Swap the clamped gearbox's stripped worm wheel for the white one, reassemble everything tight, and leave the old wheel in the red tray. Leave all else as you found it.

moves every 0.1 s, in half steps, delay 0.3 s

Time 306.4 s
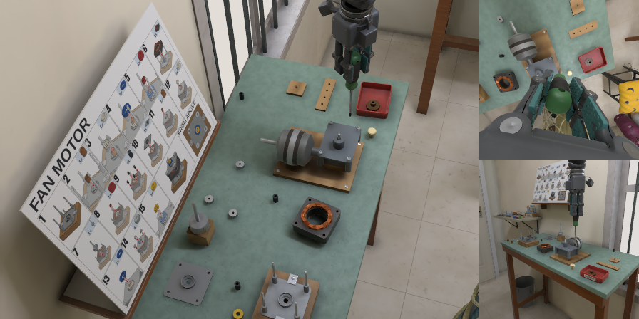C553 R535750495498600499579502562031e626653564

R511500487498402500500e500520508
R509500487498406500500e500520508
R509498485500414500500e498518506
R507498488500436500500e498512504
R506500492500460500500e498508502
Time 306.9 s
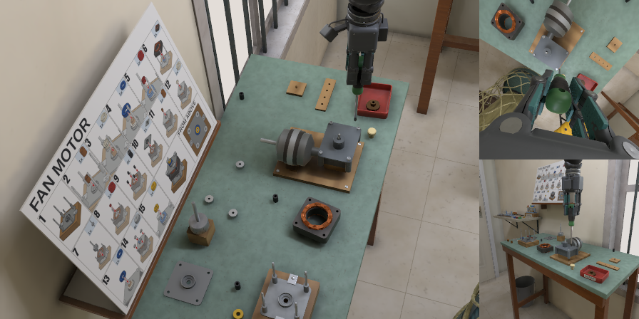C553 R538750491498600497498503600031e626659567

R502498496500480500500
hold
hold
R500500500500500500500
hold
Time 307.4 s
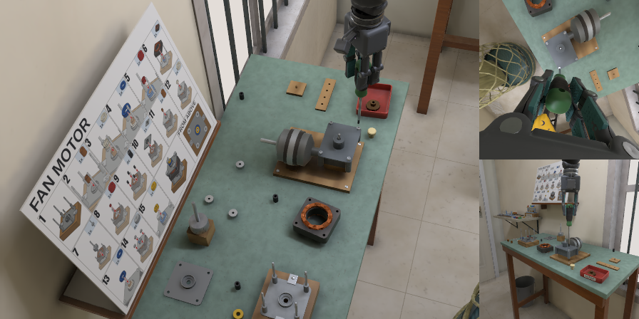C553 R539750489499600497456502590031e626662569

hold
R500500498e498520508
Re499542516
Re499552518
Re499552516
Re499548514
Re499548512
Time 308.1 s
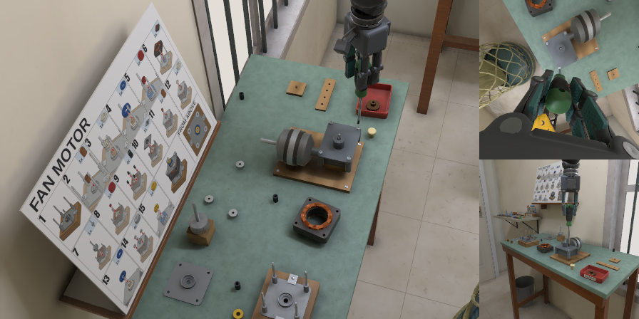C553 R539750489499600497456502590031e626666570

R500500496e497548510
Re497550510
Re496548508
Re498546508
Re496546506
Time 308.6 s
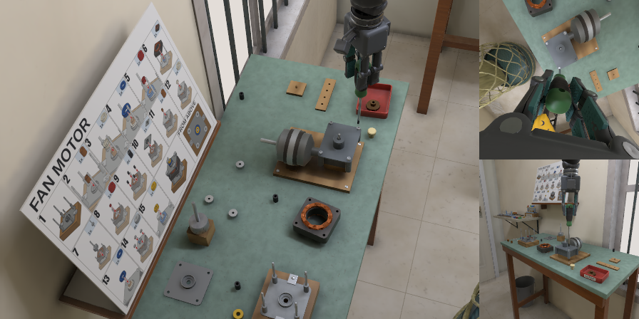C553 R539750489499600497456502590031e626680574

hold
hold
hold
hold
R502504500500494500500
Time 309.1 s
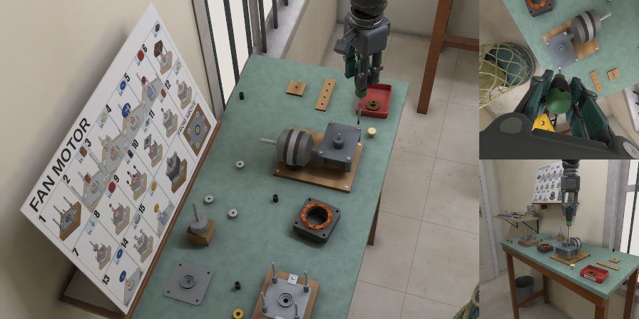C553 R539750489499600497456502590031e625691576

R502512502500488500500
R500514500500486500500
R500512500500486500500
R500512498
R500514498e498514500
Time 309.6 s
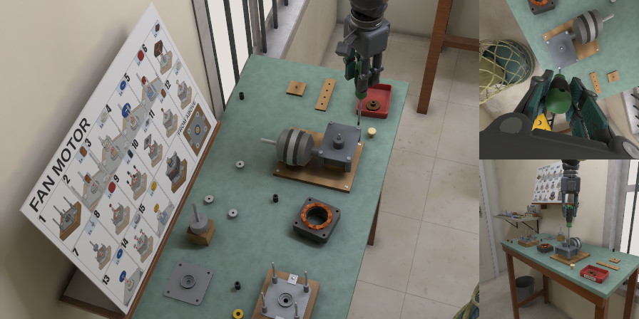C553 R539752490499600497451502587031e625691576

hold
R500508500
hold
hold
R500506500500526500500
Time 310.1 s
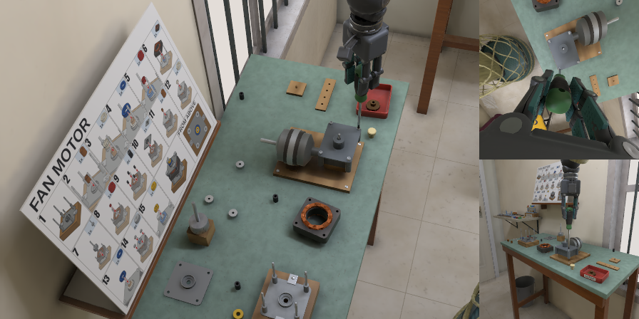C553 R539754489499600497447502585031e625693576

R500506502500556500500
R500506502500580500500e504500502
R500506500502594500500
R500506500502600500500e498498498
R500506500502602500500
R500504500502602500500e498492498
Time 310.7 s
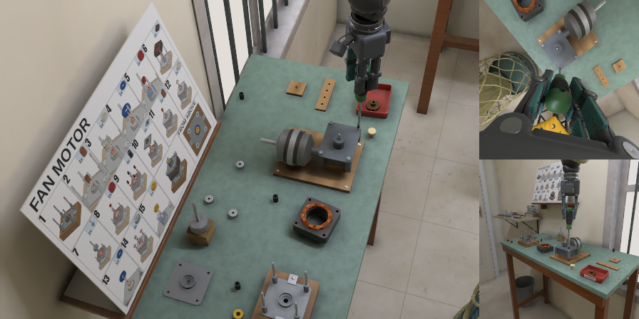C553 R539754490498600496479503598031e626693576

R500504500502604500500
R500504500502602500500e496496498
R500504500502600500500
R500504500502602500500e496494498
R500504500502602500500
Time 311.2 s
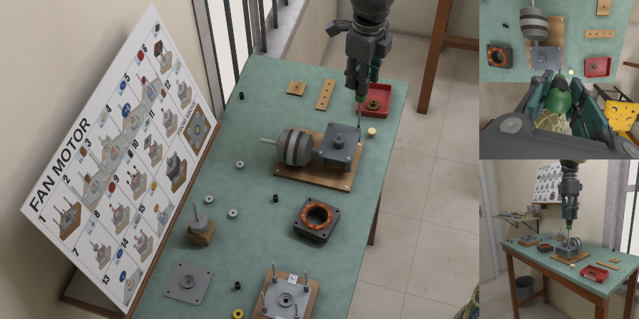C553 R540754490497600499568503574031e625690576

R502504500502602500500e494496496
R502504500502600500500
R500504500502602500500e494492496
R500504500502602500500
R500504498502602500500e492492494
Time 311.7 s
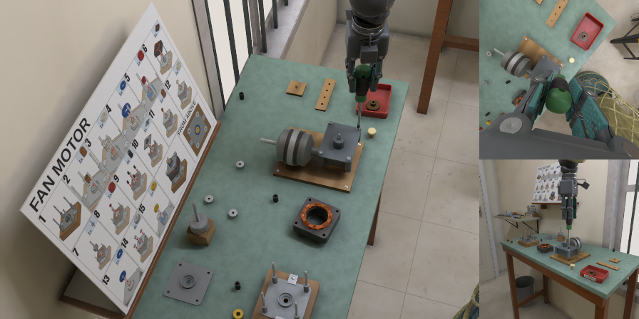C553 R540754490497600501599503489031e624689575

R500504498502604500500
R500504498502606500500e494494496
R500504500502606500500
R500504500502606500500e496498498
R498504500502606500500
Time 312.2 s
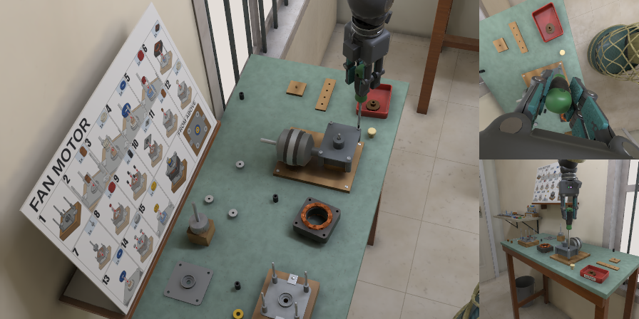C553 R540754489499600502549502413031e623686574

R498504500502606500500e498494498
R498504500502606500500
R500504500502606500500e502494500
R500504500502606500500
R500504500502608500500e504490500
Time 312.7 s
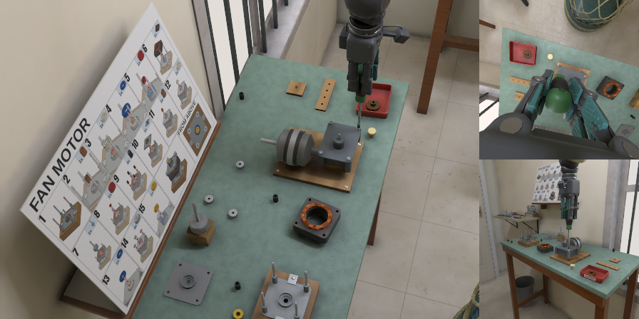C553 R540754489502600501454501411031e623684574

R498504500502606500500e502496500
R498504500502606500500
R500502500502598500500e504490500
R500496500502562500500
R500488500502516500500
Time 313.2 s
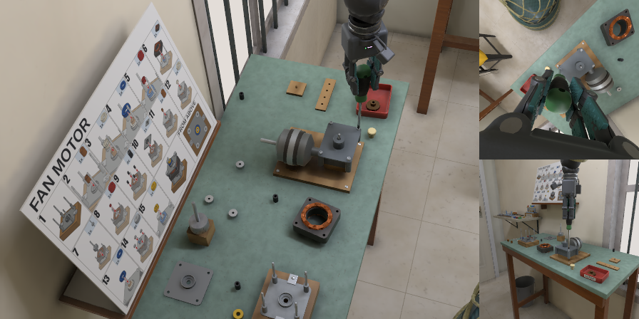C553 R540754489502600498401502490031e624682574

R500488500500462500500
R502492498500422500500e496508500
R502496498500402500500e494514500
R500498498500396500500
R500500500500396500500e496510500
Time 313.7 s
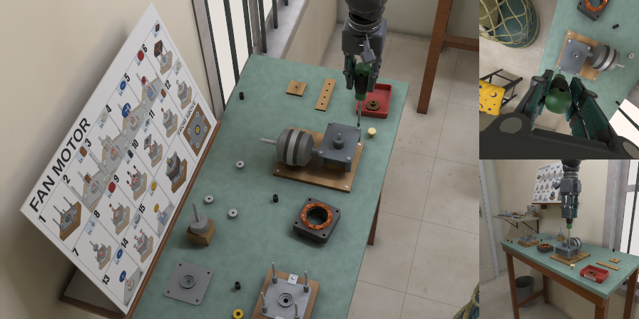C553 R539753489501600498403502523031e624680573

R502500498500396500500
R502500498500394500500e498512502
R500498500500396500500
R500500500500396500500e500508502
R500498500500394500500e500510502
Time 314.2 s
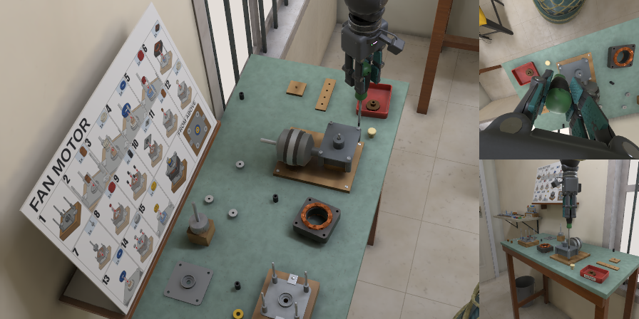C553 R540753489502600500425502434031e623682573

R500500500500394500500e502512504
R500500500500396500500e502512504
R500500500500398500500
R500498500500398500500e504510504
R500498500500400500500
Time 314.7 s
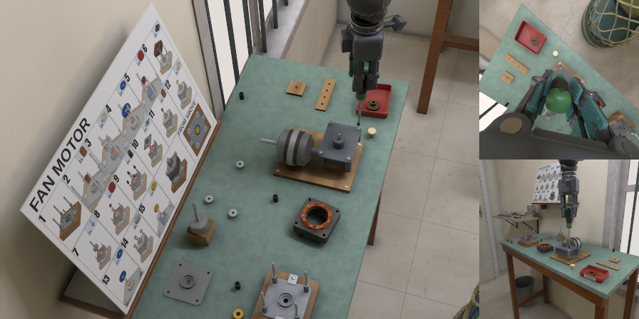C553 R540752489500600502515502401031e623685574

R500500500500400500500e504512504
R500498498500400500500
R500500498500400500500e506506504
R500498498500400500500e506508504
R500500500500398500500e506510504
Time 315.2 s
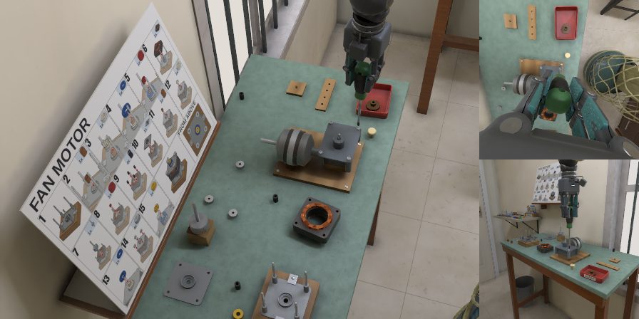C553 R540752490498600502589503455031e624688575

R498498500500398500500e504512504
R498500498498400500500
R500500498498400500500e502512502
R500500498500400500500
R500504498500408500500e498510500
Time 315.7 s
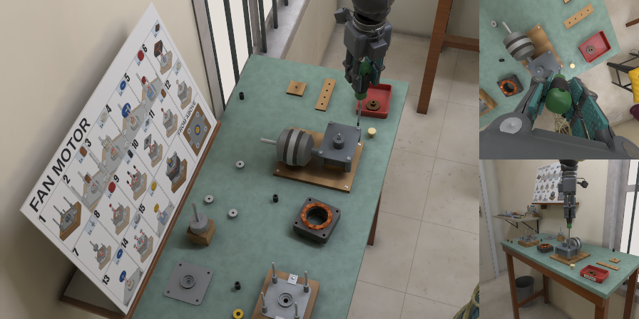C553 R540752490496600500588503546031e625690576

R500510498500446500500
R500512500500482500500
hold
R500502500
hold
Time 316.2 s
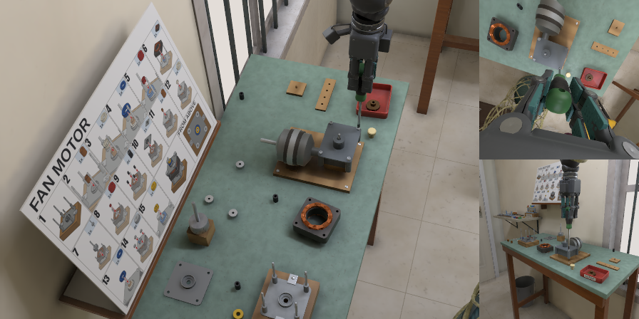C553 R539754490497600498528503596031e625692576

hold
R500502498502542500500
R500504500502586500500e498492498
R500504500502600500500e496500498
R500504500502600500500
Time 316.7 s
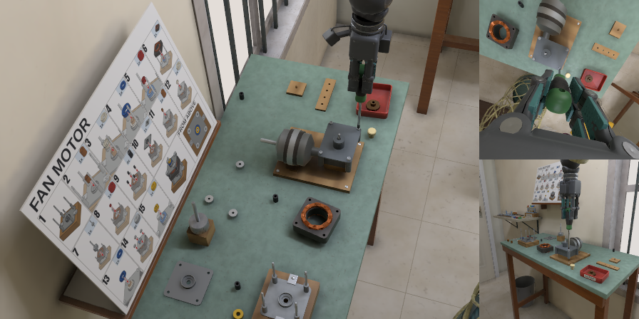C553 R539754490497600498531503595031e626693576

R500504500502602500500e496494498
R500504500502602500500
R500504500502602500500e494494496
R500504500502604500500
R500504500502602500500e494494496
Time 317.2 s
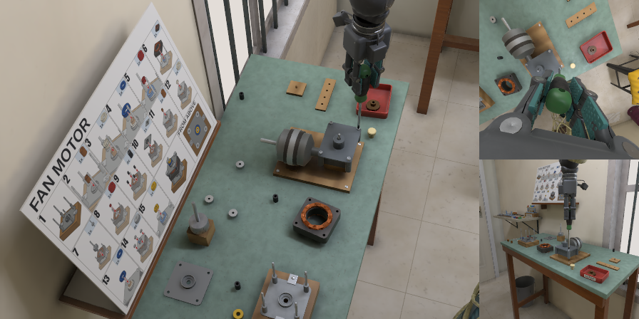C553 R540754490497600500594503533031e625691576

R500504500502602500500
R502504498502602500500e494496496
R500504498502602500500
R500504498502602500500e494494496
R500504500502602500500
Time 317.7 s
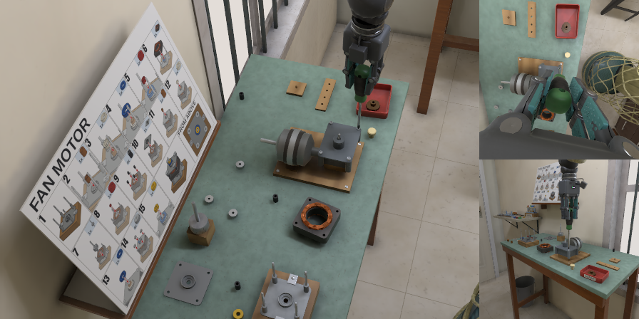C553 R540754490499600501581502441031e624688575

R500504500502602500500e496498498
R500504500502604500500
R500504500502604500500e498494498
R498504498502604500500
R498504498502606500500e498494498
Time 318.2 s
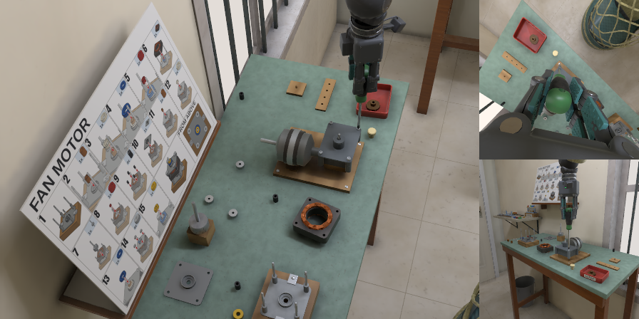C553 R540754489501600501499501400031e623687574

R498504500502608500500
R500504500500608500500e504496500
R500504500502606500500
R500504500502606500500e502498500
R500504500502604500500
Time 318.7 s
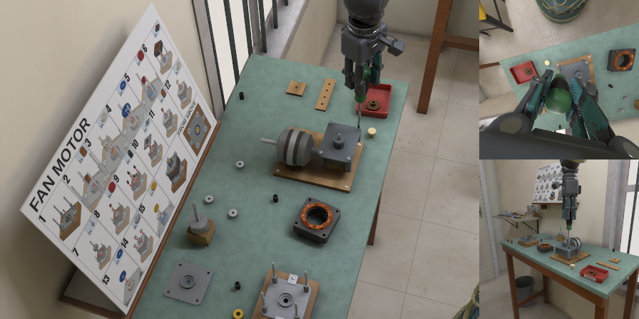C553 R540754489502600499416501446031e623684574

R500502500502594500500e504492500
R500496500500560500500
R500488500500514500500
R500488500502462500500
R500492498500420500500e494506498
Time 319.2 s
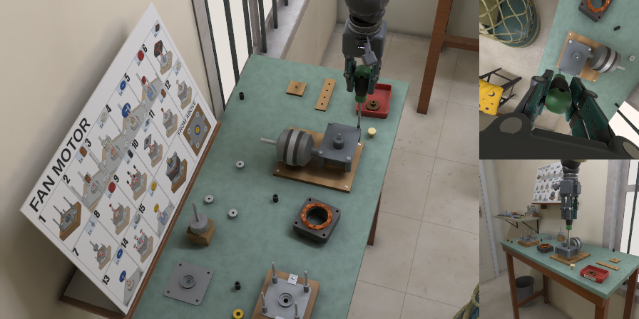C553 R540754489501600497406502533031e624682574

R500496496500400500500e494512500
R502500500500396500500e494514500
R502500500500394500500
R500500500500396500500e496508500
R500498498500396500500
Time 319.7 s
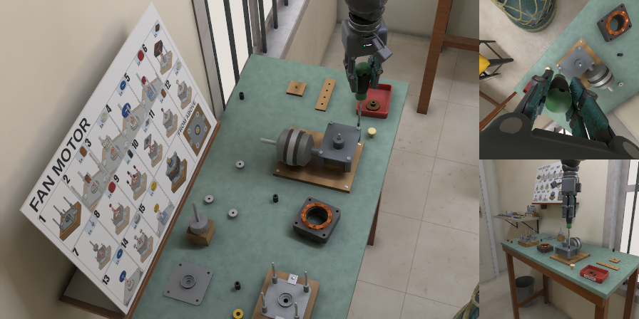C553 R540753489502600499403501477031e624683574

R500500498500396500500e496512500
R500498500500394500500
R502500500500396500500e500510502
R502498500500398500500
R500500500500398500500e502508502
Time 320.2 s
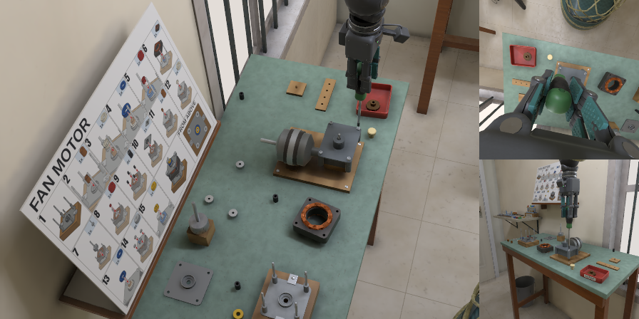C553 R540753489502600501465502406031e623685574

R500498500500400500500e504510504
R500500500500400500500e504510504
R498498500500398500500e504508504
R500500498500398500500
R500500498500400500500e504510504
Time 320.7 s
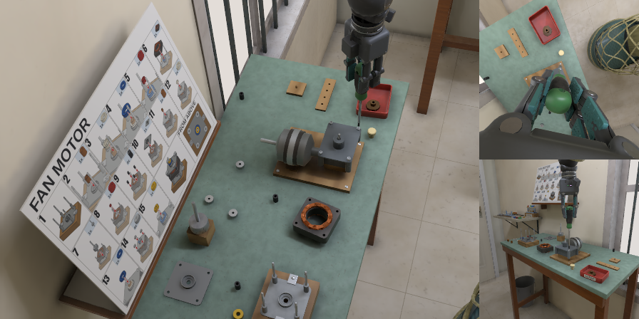C553 R540753490499600502557502418031e623687574

R500498498500400500500
R500500500498400500500e504510502
R500500500498400500500e504512502
R500500500500400500500e504514504
R498498498500398500500
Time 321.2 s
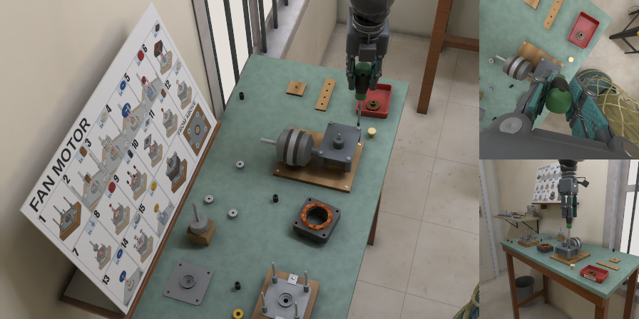C553 R540753490497600502600503499031e624689575

R498498498500398500500e502506502
R500500498500400500500
R500504498500406500500e500514502
R500508498500442500500
R500512500500480500500
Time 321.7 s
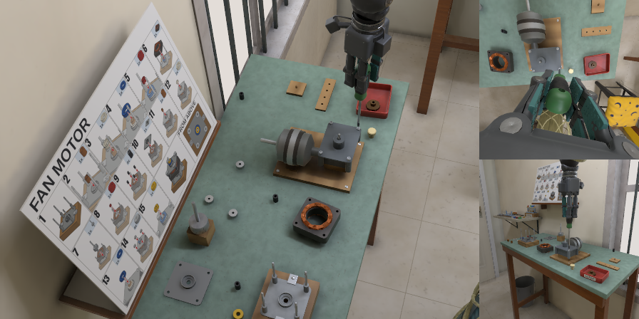C553 R539753490497600499559503581031e625692576

R500508500
hold
hold
hold
R500504500502542500500
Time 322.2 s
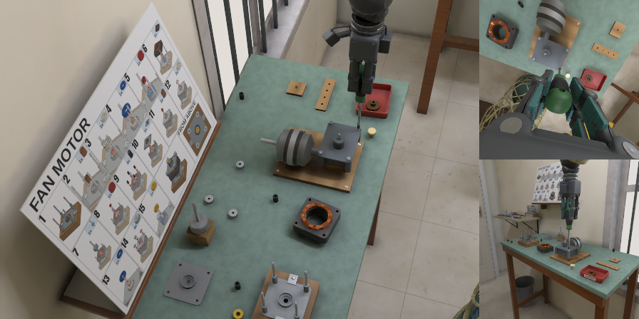C553 R539754490497600498527503596031e625694576

R500504500502586500500e498492498
R500504500502602500500e496498498
R500504500502602500500
R500504500502604500500e494494496
R500504500502602500500
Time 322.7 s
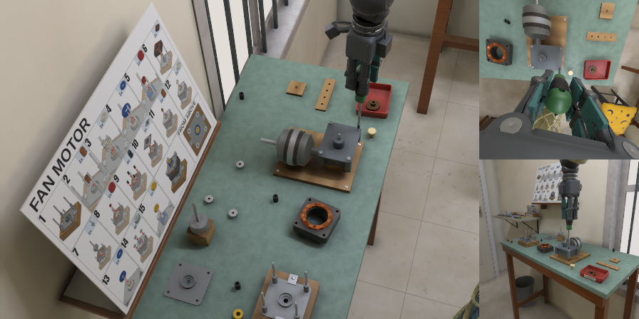C553 R540754490497600499562503578031e625693576

R500504500502602500500e496496498
R500504500502602500500
R502504500502604500500e494496496
R502504498502602500500
R500504498502602500500e494492496
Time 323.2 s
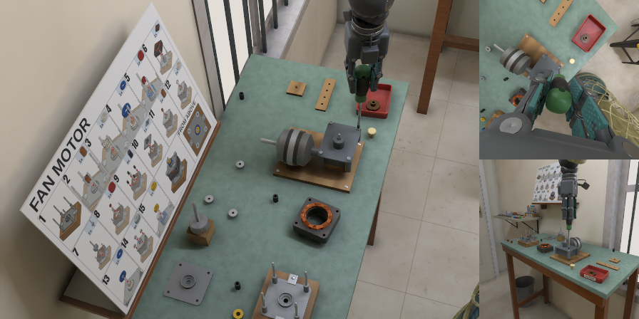C553 R540754490498600501600502495031e624691575

R500504500502604500500
R500504500502604500500e496498498
R500504500502604500500
R500504498502602500500e496496498
R500504498502602500500
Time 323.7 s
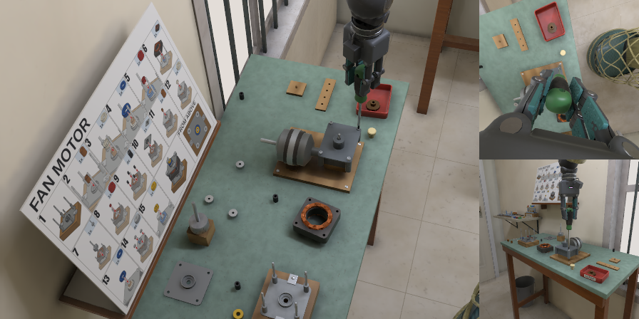C553 R540755490500600502554502416031e623689575

R500504498502604500500e498494498
R498504500502608500500
R498504500502608500500e500496500
R498504500502608500500
R500504500502604500500e502496500
